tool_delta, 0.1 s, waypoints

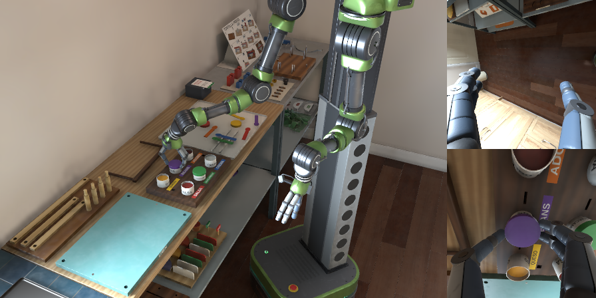R -217 1235 1713, 3 100 0, 97 -3 -24, 52, tips 0 -34 144, 12 35 146, -12 35 146. L 229 1139 1259, -35 83 -43, 43 55 72, 126, tips 0 75 145, 12 -74 147, -12 -74 147. Base. Camera 1305, 0 56 83, 100 0 0

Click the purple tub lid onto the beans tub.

R500499499500500500504t500497500i500503500m500503500 L500500499500500500500 B500500500
